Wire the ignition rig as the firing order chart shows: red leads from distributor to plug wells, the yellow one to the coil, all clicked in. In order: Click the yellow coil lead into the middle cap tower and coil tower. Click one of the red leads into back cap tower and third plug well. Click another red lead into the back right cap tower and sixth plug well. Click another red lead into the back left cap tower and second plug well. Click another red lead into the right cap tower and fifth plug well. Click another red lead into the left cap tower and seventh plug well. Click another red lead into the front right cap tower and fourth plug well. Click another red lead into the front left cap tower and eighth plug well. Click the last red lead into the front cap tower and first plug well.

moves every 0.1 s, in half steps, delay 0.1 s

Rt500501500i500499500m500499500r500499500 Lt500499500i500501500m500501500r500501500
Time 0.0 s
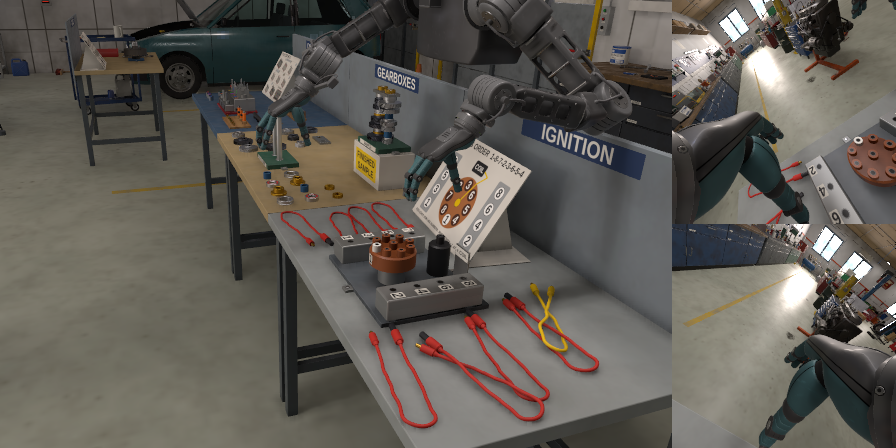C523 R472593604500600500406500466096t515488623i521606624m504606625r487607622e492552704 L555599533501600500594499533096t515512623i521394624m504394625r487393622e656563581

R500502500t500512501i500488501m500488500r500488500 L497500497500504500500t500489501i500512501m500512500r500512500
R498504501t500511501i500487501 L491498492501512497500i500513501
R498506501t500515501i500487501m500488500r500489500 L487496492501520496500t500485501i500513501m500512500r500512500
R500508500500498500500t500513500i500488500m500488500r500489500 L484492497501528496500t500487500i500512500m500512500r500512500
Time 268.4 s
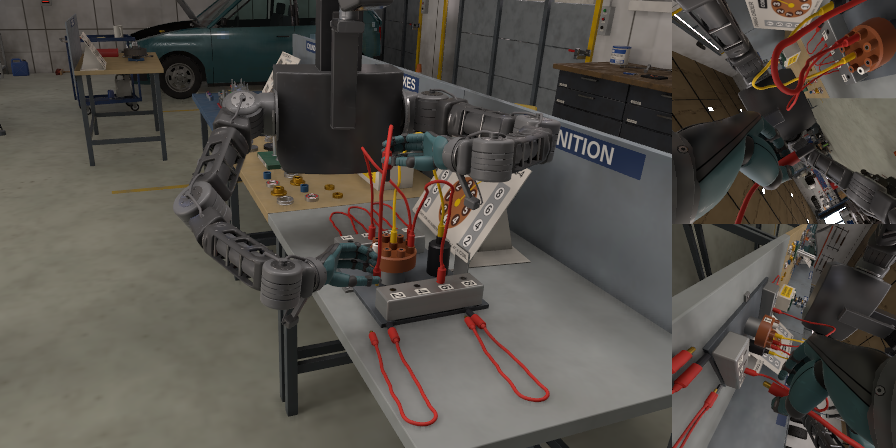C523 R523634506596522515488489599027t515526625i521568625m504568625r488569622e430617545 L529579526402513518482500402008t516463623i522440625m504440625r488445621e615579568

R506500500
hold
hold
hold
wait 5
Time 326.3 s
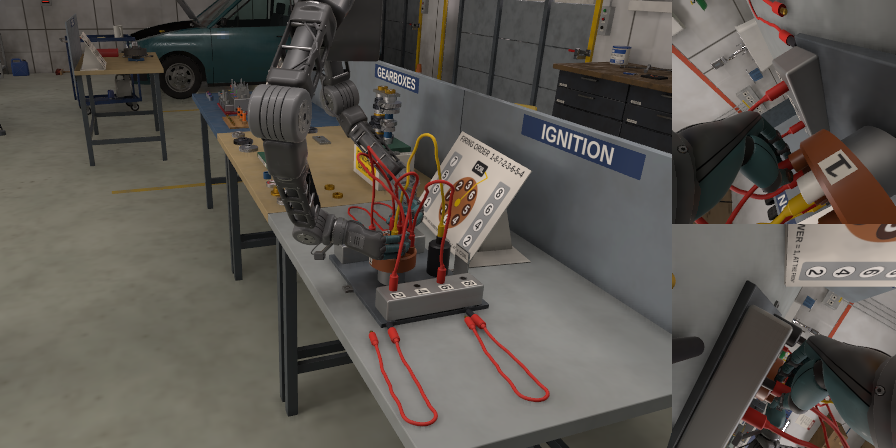C523 R544648604435513425576502435012t507532624i524559626m504560625r487555622e506583706 L543641556588512547454496588008t512468624i522445625m503444625r487448622e476555512

L490522503m501512495
Li500522490m500513494r500504499
L492518502
R497502503 Lt510464484i499523490m502514494r500505499
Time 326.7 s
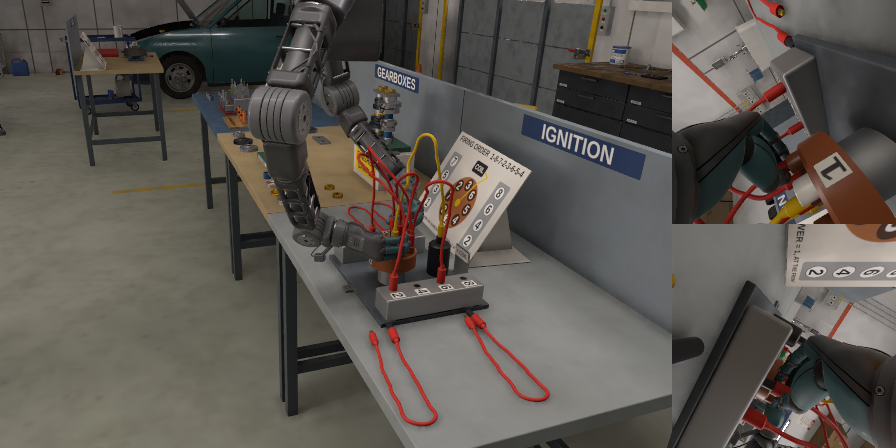C523 R544648604435513425576502435012t507532624i524559626m504560625r487555622e506583706 L543642556588512546454496589008t508467623i520445625m503445626r487448623e476556513

hold
hold
L490516503
hold
L492514502
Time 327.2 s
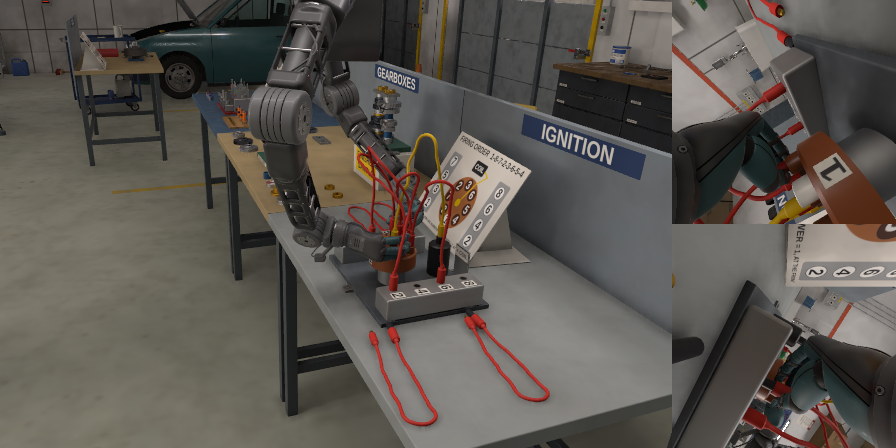C523 R544648604435513425576502435012t507532624i524559626m504560625r487555622e506583707 L543642556588512546454496589007t508468623i520445626m506445626r486448623e476556513

L493512504
L494512508
L491512511t511462483i499523489m499514493
L487512511501500504500r502509496
L484514509
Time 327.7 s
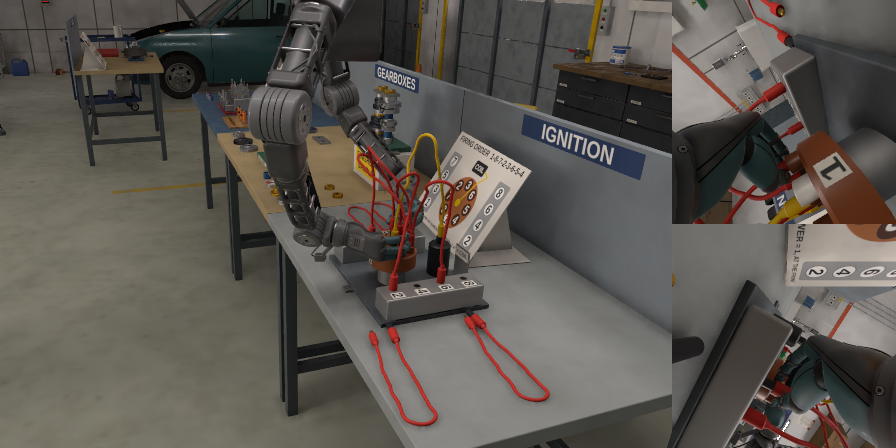C523 R544648604435513425576502435012t507532624i524558626m504560625r487555622e506583707 L543642556588512546454496589007t509467623i520444626m506445627r486449623e476556513

L482512504
L483512499
L484512495
L487512492
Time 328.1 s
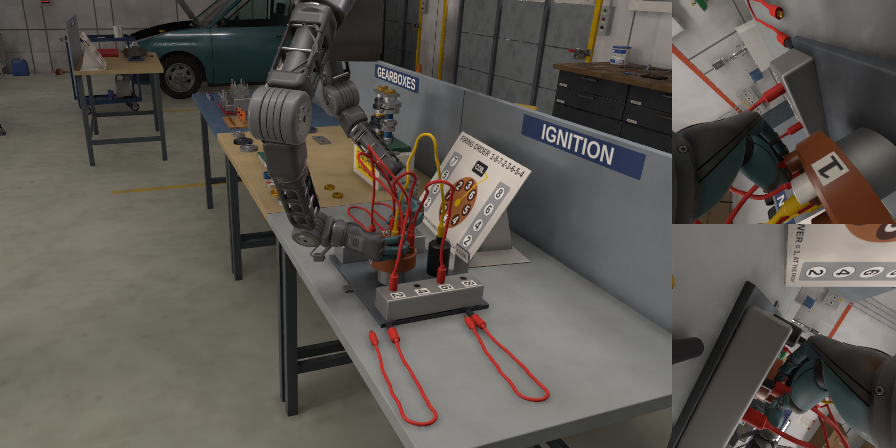C523 R544648604435513425576502435012t507532624i524559626m504560625r487555622e506583707 L542642556588512546454496589008t511467624i520444626m506445627r486452622e476556513

L489514491
L493514492
L496514495
L497514499
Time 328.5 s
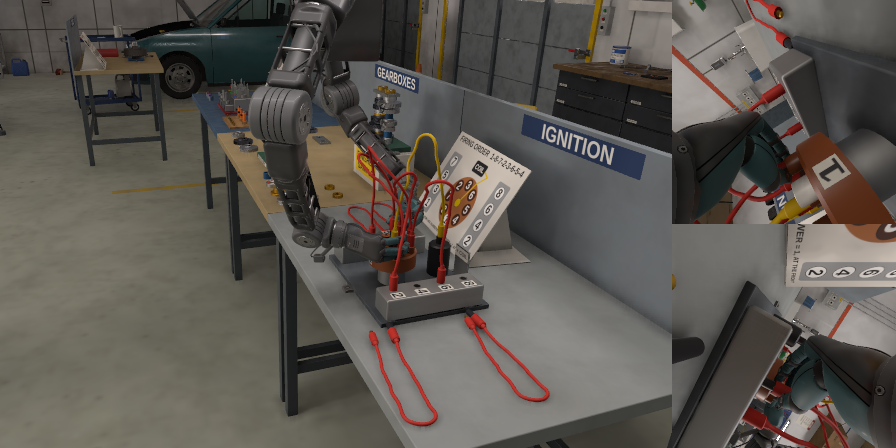C523 R544648604435513425576502435012t507532624i524559626m504560625r487555622e506583706 L543643556588512547453496588007t510468624i520445626m506446627r486452622e477556513

L496514501
L493514504
L491514505
L488514502
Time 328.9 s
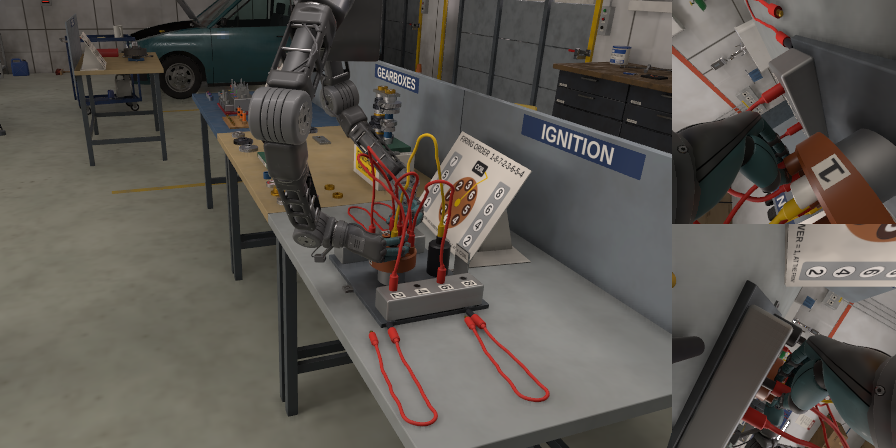C523 R544648604435513425576502435012t507532624i524559626m504560625r487555622e506583707 L543643556588512546454496589007t510468624i520446626m506446626r486452622e476556513

hold
hold
hold
L490510501
L492504501
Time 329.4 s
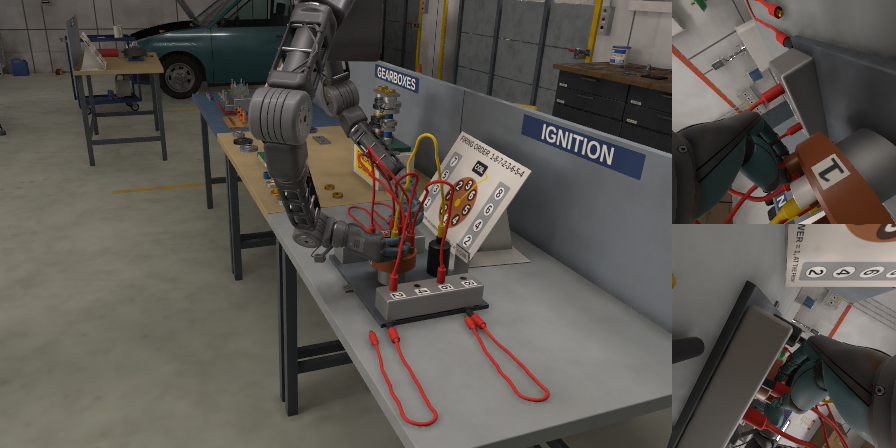C523 R544648604435513425576502435012t507532624i524559626m504560625r487555622e506583707 L543643556588512546454496589007t510468624i520445626m506446626r486452622e476556513

L494498500
L496496501
L496496501
hold
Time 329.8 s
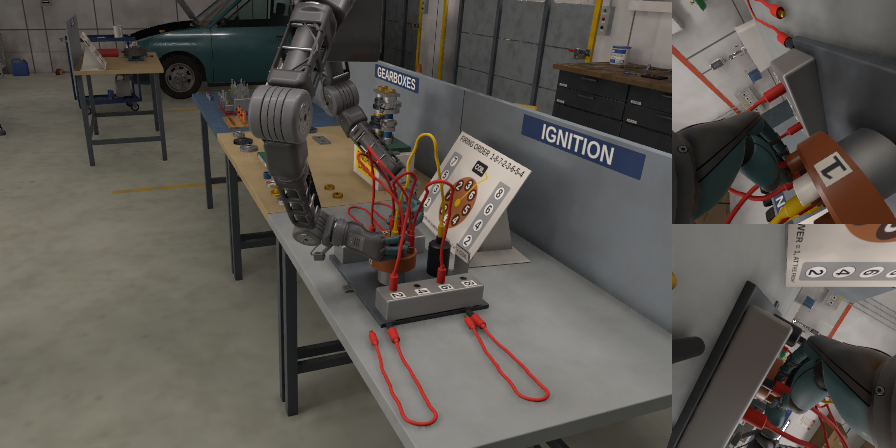C523 R544648604435513425576502435012t507532624i524559626m504560625r487555622e506584707 L543642556587514547454495589007t512468624i521445626m507446626r487453622e477555512

hold
R498500501t511538484i496479491m500490496r501495497 L497502499
R500498500t509521493i497489495m500497498r500503499 L497504499
R496492501497500499500t508502499i497503499m500504500r500509499
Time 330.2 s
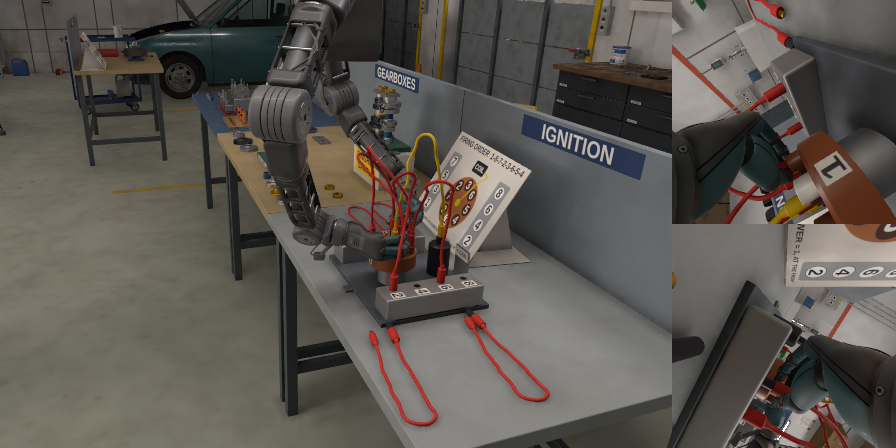C523 R544648604435513425576502435013t508532625i526559627m504560625r488556622e506583707 L543642556588513547454495588007t512468624i521445626m507446626r487453622e477555512

R494488502495500497500t507495500i497508499m500506500r500508500 L497504499
R496488501t508494500i498507499m500506500r500509500
Rt505494500i498505499
Rt501497500i498502500m500501500
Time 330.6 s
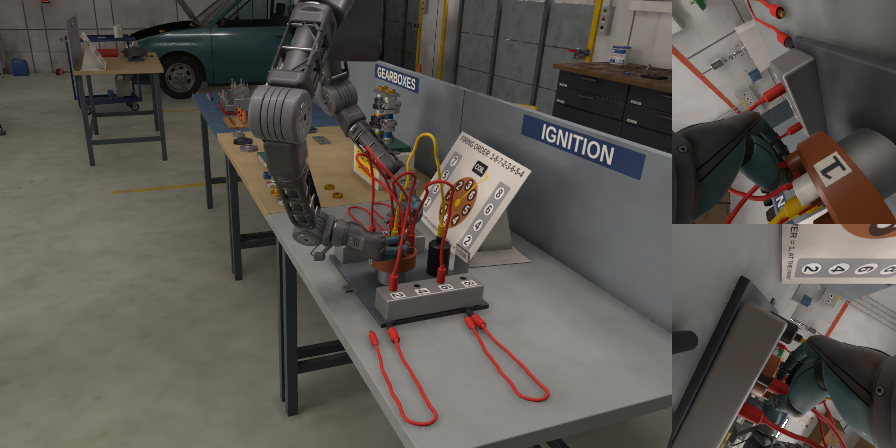C523 R544646605435512425576500435025t516527624i522567625m504567625r487566622e505583708 L543642556588513547454495588007t512468624i521445626m507446626r487453622e477555512

Rt499500500i499499500
hold
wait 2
R499500498t500505500i500495500m500495500r500495500
hold
